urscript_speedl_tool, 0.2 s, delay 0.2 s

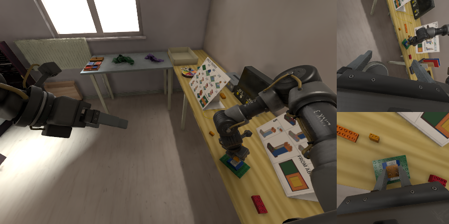R 355 622 345, 48 87 7, 57 -24 -79, 30. L -156 246 226, 54 74 40, 84 -41 -37, 110. Base. Camera 696, 0 67 74, 100 0 0

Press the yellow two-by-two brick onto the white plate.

speedl(in_tool([-0.011, -0.006, 0.023, 0.00, 0.00, 0.00]), a=5) # right
rq_move(254) # right
speedl(in_tool([0.000, 0.000, 0.000, 0.00, 0.00, 0.00]), a=5) # left
rq_move(0) # left
set_base([0.000, 0.000, 0.00])
